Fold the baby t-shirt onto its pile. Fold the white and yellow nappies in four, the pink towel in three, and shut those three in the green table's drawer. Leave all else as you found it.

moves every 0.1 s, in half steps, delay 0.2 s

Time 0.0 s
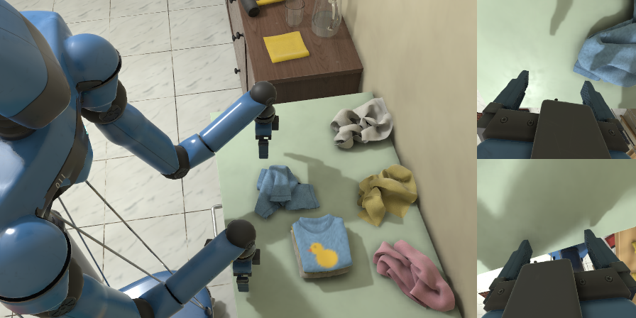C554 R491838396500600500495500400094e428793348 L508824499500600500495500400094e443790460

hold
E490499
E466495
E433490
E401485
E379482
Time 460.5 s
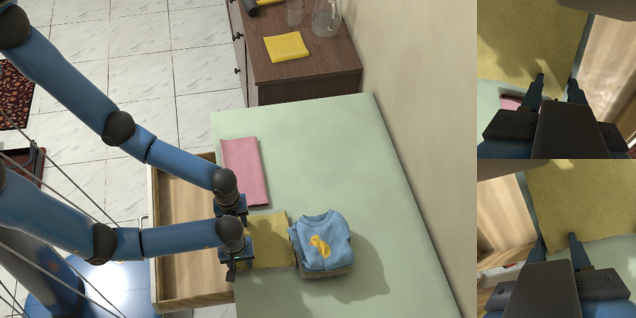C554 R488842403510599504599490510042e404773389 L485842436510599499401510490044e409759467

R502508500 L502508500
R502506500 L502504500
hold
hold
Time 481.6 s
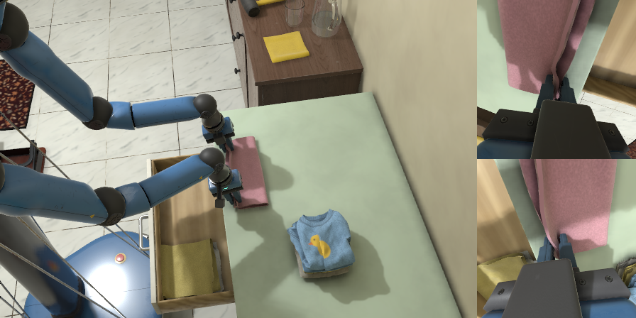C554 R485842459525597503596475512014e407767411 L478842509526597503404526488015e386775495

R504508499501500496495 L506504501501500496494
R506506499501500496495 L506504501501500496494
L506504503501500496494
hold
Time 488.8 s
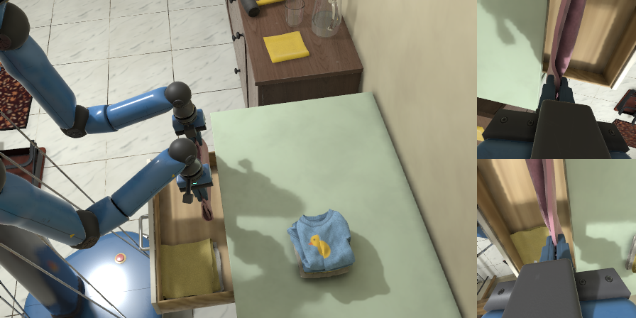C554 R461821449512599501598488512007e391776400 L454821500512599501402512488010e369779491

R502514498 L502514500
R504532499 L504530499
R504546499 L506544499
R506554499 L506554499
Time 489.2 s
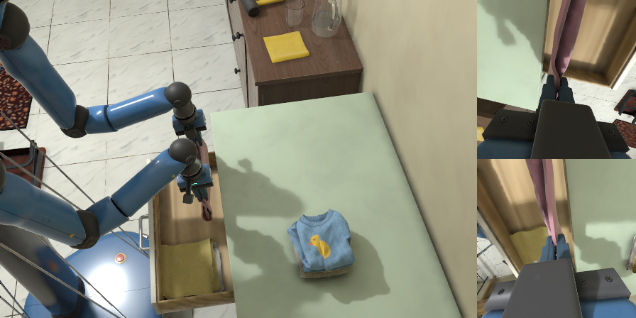C554 R461822449512599501598488512007e391776400 L454822500512599501402512488010e369779491

R508556499 L508558499
R512556500 L512556502
R512552500 L514552502
R512546502 L512546502
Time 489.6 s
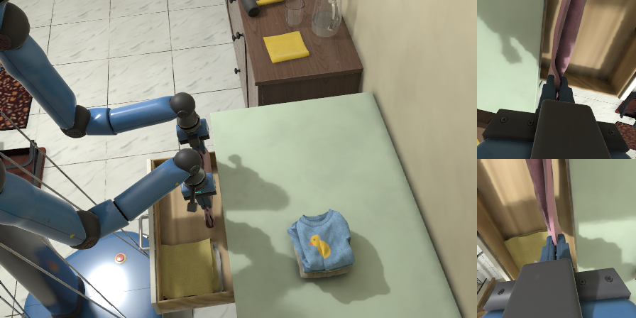C554 R463835448512599501599488512007e392776400 L456835500512599501402512488010e370779491

R508538501 L508536501500500498500
R500530500500500498500 L502528500501500496500
R482526497501500496500 L484528498
R464528495 L464530495
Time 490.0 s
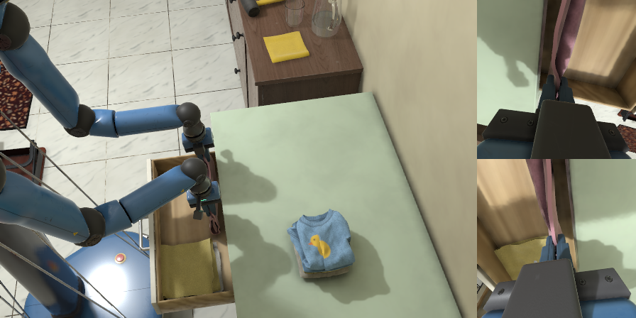C554 R465844449512599501599488512007e394775401 L459844500512599501402512488010e372779492

R452532493 L450532493
R447536492 L445536492
R443542492 L442540494
R445544492 L444542494
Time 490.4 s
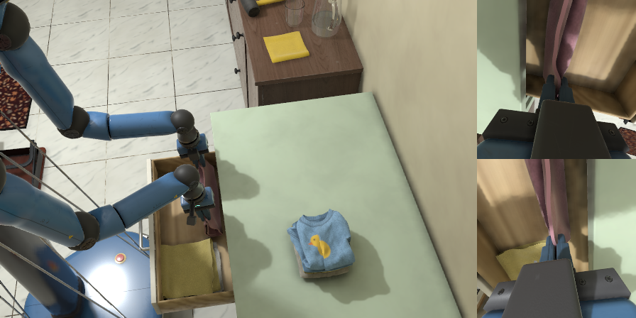C554 R459851448514599502598486512007e389777399 L452851499514599502402514488010e366780491

R447542492499500504500 L447542492500500502500
R449540493 L450540493499500504500
R454534494499500506500 L456536494499500504500
R460528494499500506500 L460530494499500506500
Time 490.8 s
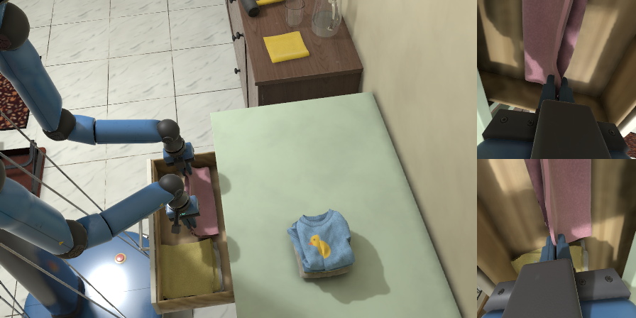C554 R445861446513599501598487512007e381779394 L439861497513599501402513488010e354781490

R468520496501500506500 L468520496
R475516494 L474514496499498504500
R484510498499500504500 L482508497
R488506498 L488506500500500502500
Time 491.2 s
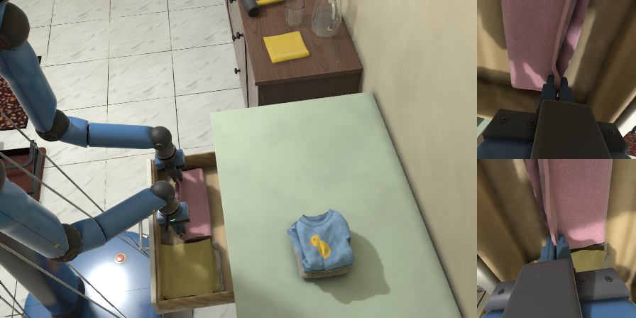C554 R438867445510600501599490512007e379780392 L432867496510599501401510488010e351781490

hold
hold
hold
hold
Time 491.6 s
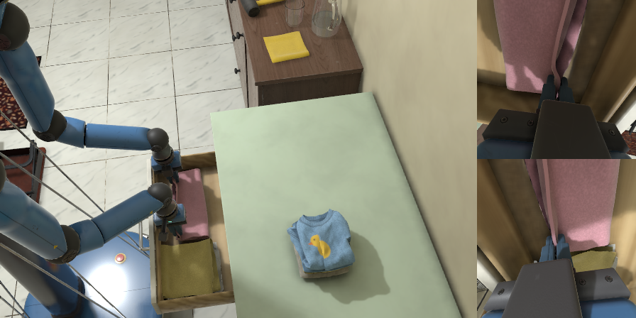C554 R436868445508600501599491512007e378780392 L429868496509600501401509487010e349780490

R494502499500500502504 L496500499502500502510
R490500499499500504517 L492500499501500504514
R488500496499500506500 L488500498499500506500
R490500499499500506516 L488500498499500506520
R492500499499500504500 L490500499499500506500
R494498501499500504500 L494498499
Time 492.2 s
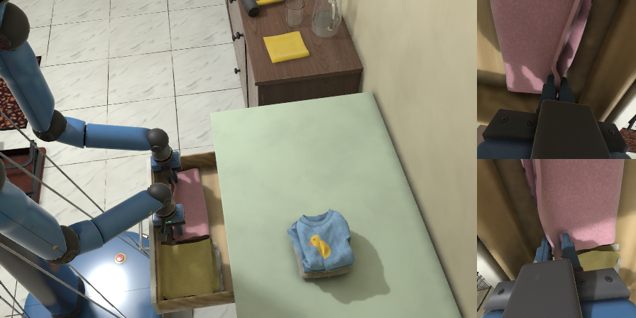C554 R434868444506600501599494512024e378780392 L427868496506600501401507488010e349780490

R494498499499500504500 L496498499499500504500
R496498499499500504500 L496498499
R498498500 L498496500500500502500
R500494500 L498496500
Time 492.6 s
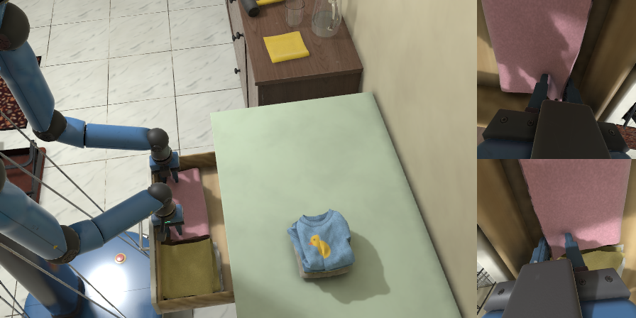C554 R432868444503600500599497512030e378780392 L426868496503600501401503488030e350780490

R500490500 L500490500
R498486500 L500484500
R498480500 L500480500
R500476500 L500476500
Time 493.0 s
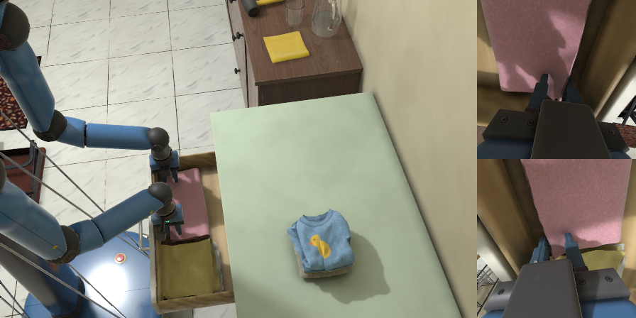C554 R432867444502600500599498512030e378780392 L425867496502600500401502488030e349780490

R508472501 L506472501
R514468502 L512470502
R516468502500500498500 L516470502500500498500
R516474502 L516472502
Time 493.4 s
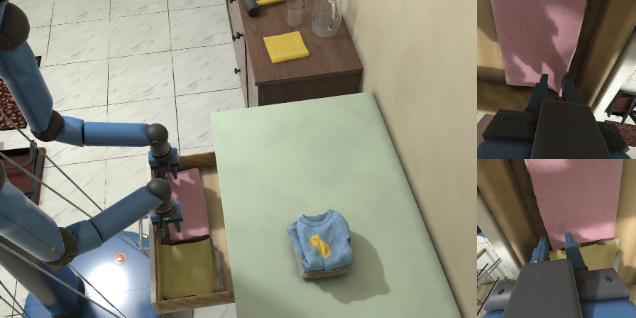C554 R432862444502600500599498512030e377780390 L426862496502600500401502488030e348780489

R510484501 L510482501
hold
hold
hold
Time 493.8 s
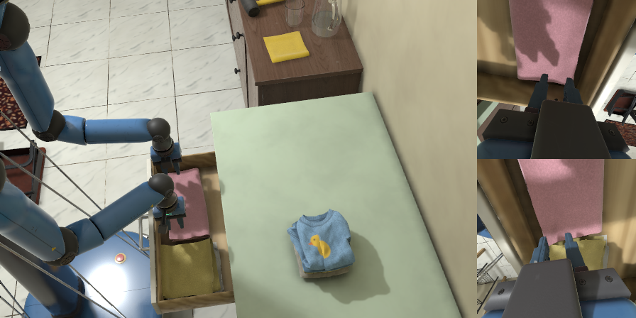C554 R435856445503600500599497512030e377780391 L429856496503600501401503488030e349780490

hold
R496482499500500498500 L502484500500500498500
R494466501501500496500 L506466501
R490460501501500496500 L506456503500500498500
R484462498501500494500 L505454505501500496507
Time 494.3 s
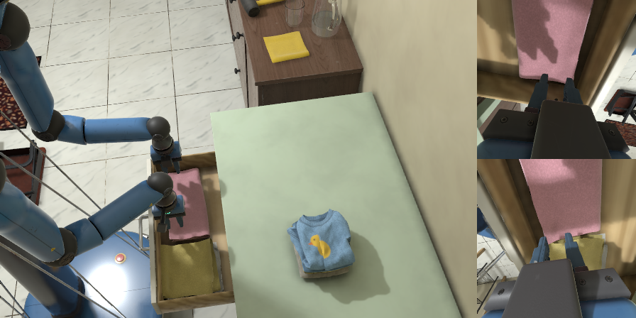C554 R435853445504600501599496512030e376780390 L429854496504600501401504488030e349780490

R472466496501500492500 L505450511501500496500
R460472496501500492500 L503444519501500496520
R450480495501500492500 L501444524501498494500
R444486494501500492500 L500446528501500494520
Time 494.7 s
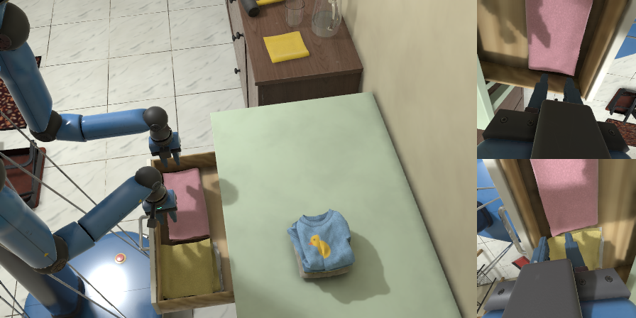C554 R430845444509600501599491512030e372781386 L430843498507600501401507488033e347780489

R444494494501500492500 L500452526501500494500
R448500495501500494500 L501458524501500494511
R452504495501500496500 L499464524501500494500
R454506496501500496500 L501466524501500496509
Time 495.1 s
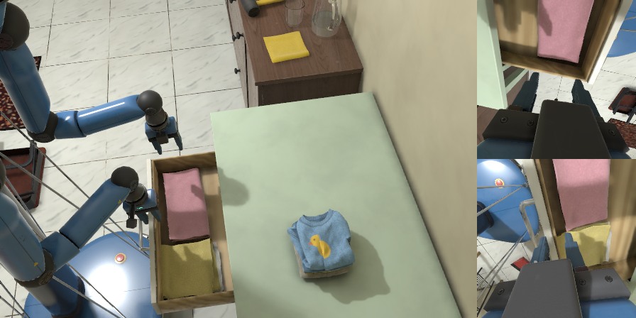C554 R418843443516599502598484512030e365780377 L430831504512599501401512487067e346780488

R458508496501500496500 L499468522501500496500
R466510497 L499470520503500496508
R474522496 L499474520
R482536497 L501474520500500498506
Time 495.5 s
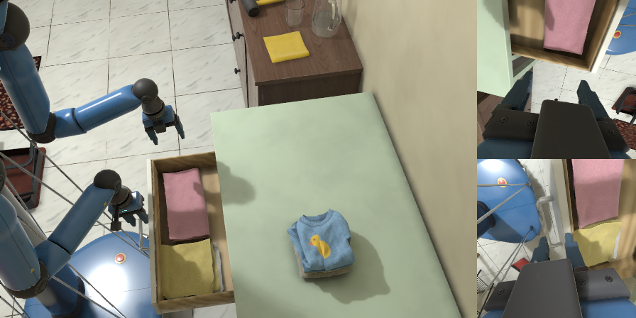C554 R408845442519598502597481512030e362779369 L430823509515599502402516488088e345780487

R486544498 L501476518
R490542499 L500482514500500498500
R494526499 L501490508
hold
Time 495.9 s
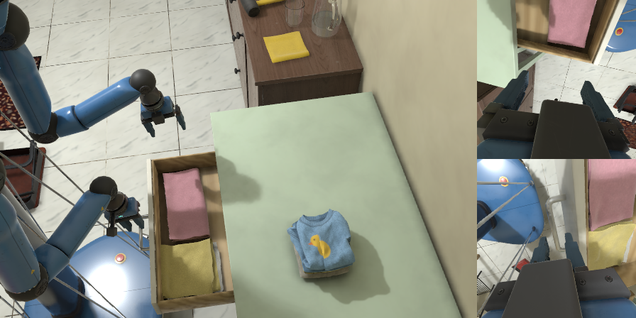C554 R405853442519598502597481512030e363779369 L430819513517599502402517488094e347780487

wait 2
R500500500
hold
R502508500
R506524501
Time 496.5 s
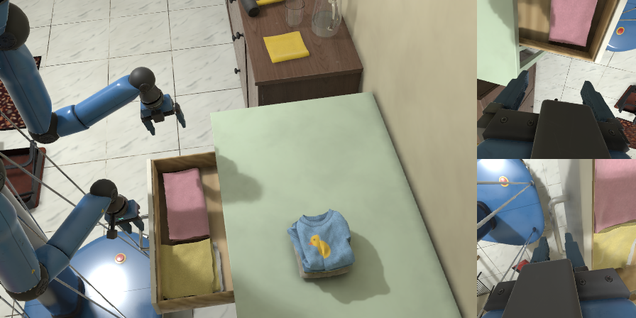C554 R404855442518598502598481512030e363779369 L430818514517598502402517488094e347780487

R508536501
R508538501
R508532501
R506526501
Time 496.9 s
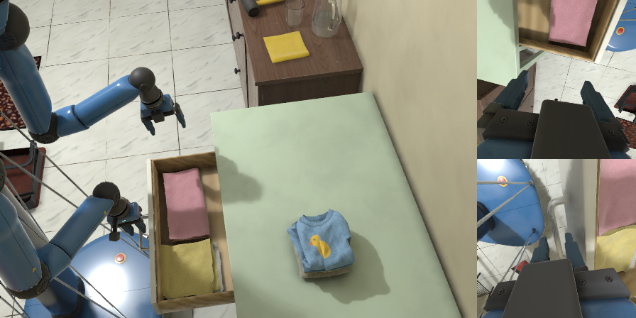C554 R405860442518598502598481512030e363780370 L430818514517598502402517488094e347780487

R504518501
R502514500
R502510500
hold
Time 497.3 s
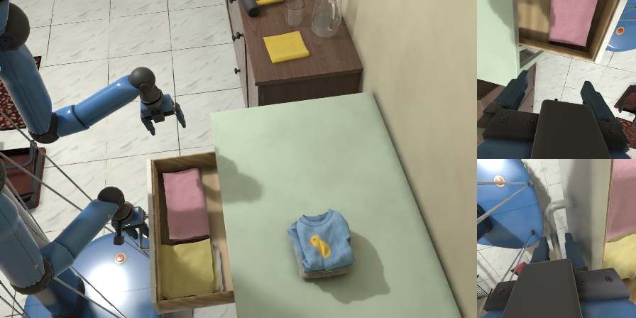C554 R407866442518598502598481512030e364780373 L430818514517598502402517488094e347780487

hold
hold
hold
R498500500
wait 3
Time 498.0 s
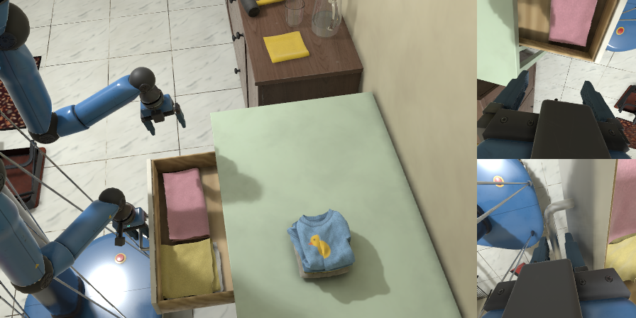C554 R407867442518598502598481512030e365780373 L430818514517598502402517488094e347780487

R498498498500500500470
hold
R500500500
hold
hold
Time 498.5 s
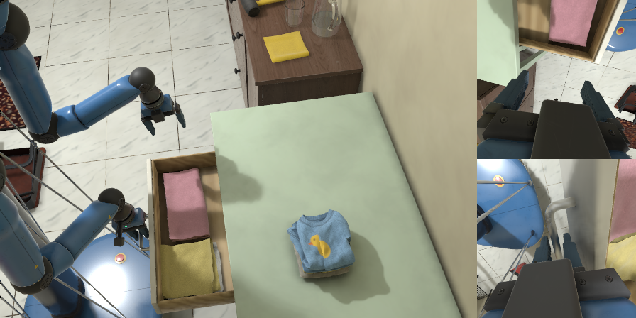C554 R407867442518598502598481512017e364780373 L430818514517598502402517488094e347780487

hold
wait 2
R518500503501502494500
R534500505502502488500
R546500506502502484500
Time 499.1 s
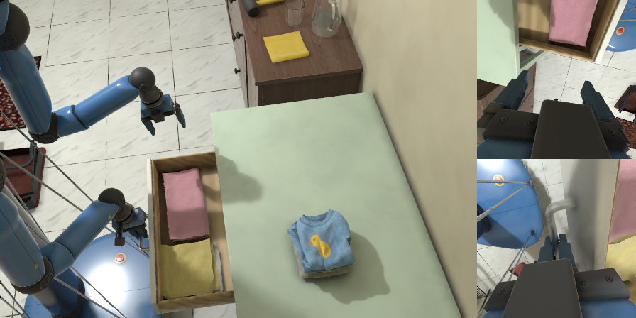C554 R407867442519598502597481513012e365780373 L430818514517598502402517488094e347780487

R548498507503502482500
R550498507503504482500
R550498507503504482500
R548498507502504484500
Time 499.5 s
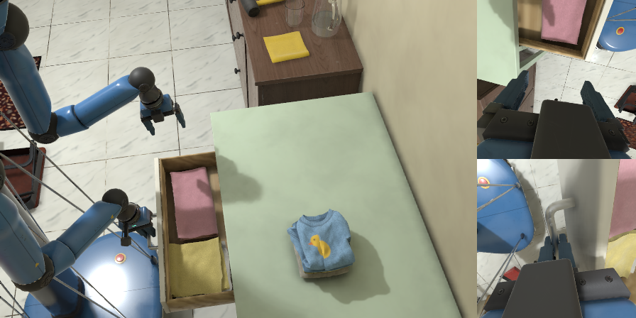C554 R415867443528596504595472513012e365780375 L430818514517598502402517488094e347780487

R544498506502502484500
R544498506502502484500
R544498506502502486500
R544498506502502486500
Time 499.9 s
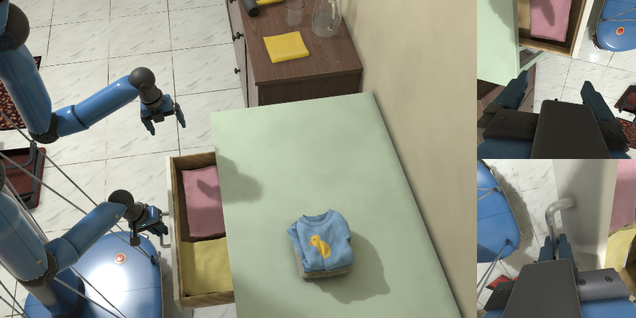C554 R426867445540591506590459513012e366780378 L430818514517598502402517488094e347780487

R544498506502502486500
R546498506502502484500
R548498507502502484500
R548498507502502484500
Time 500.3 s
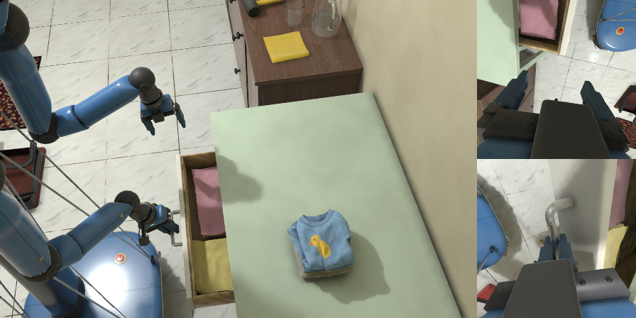C554 R435867446548587507587452512012e368781381 L430818514517598502402517488094e347780487

R548498507502502484500
R546498506502502486500
R546498506502502488500
R546498506504502488500
